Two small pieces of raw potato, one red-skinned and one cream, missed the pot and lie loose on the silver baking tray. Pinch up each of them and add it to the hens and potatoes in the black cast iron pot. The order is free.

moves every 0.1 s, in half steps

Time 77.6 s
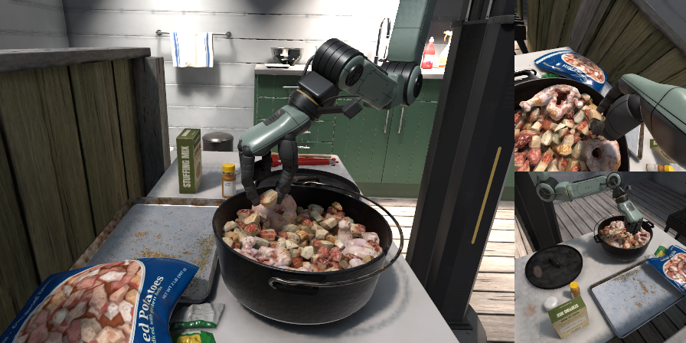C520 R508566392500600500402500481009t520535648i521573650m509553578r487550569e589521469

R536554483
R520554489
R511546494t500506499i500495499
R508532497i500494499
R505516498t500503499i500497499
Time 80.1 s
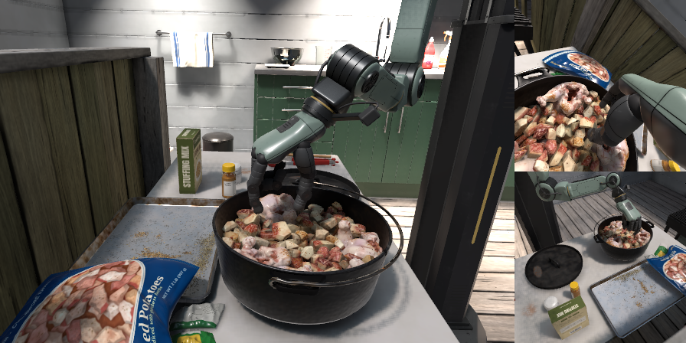C520 R513565389500600499402500481038t519517649i519595650m508553589r487548580e591522469

R500404500502500501500
R500416500t500498500
R500436500
R498458499
R498476499
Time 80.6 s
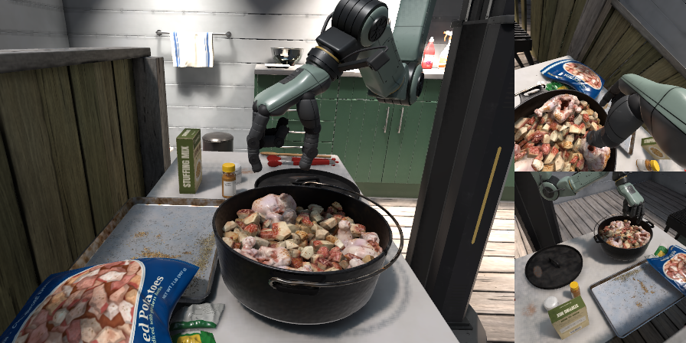C520 R513546389500600500402500481043t519513649i519598650m508553589r487548580e589521465

R500490500
hold
hold
hold
hold
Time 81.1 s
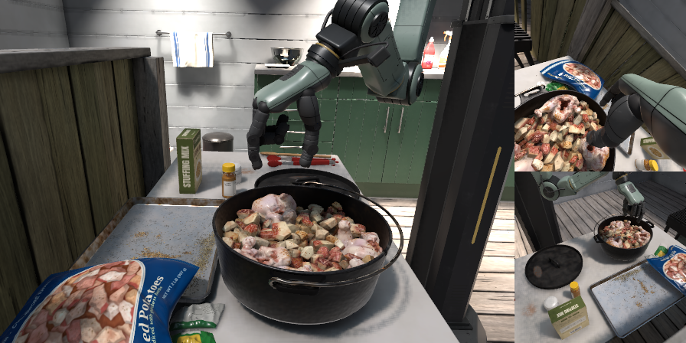C520 R513546389500600500402500481043t519513649i519598650m508553589r487548580e588520465

hold
hold
hold
hold
hold
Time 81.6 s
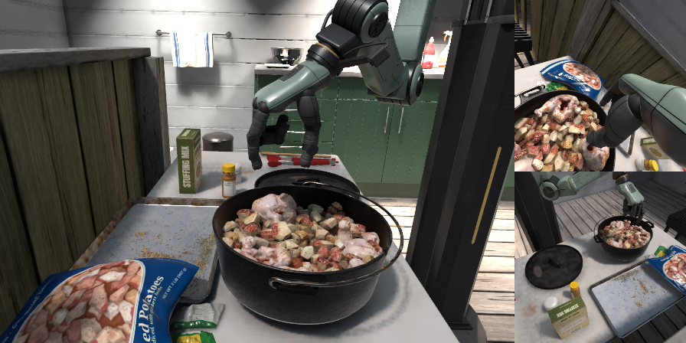C520 R513546389500600500402500481043t519513649i519598650m508553589r487548580e588520465

done
